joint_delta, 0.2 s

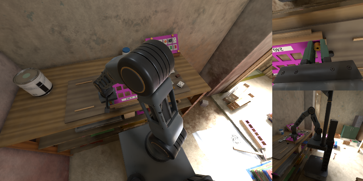R joints -33 18 123 0 38 -149, 372 202 81, 1 1 -100, -2 100 1, 17. Torso joints 511. Base. Camera 8 145 678, 55 -17 -82, -30 -96 0

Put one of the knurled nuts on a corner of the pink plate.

R500504499496496783483 B500500500
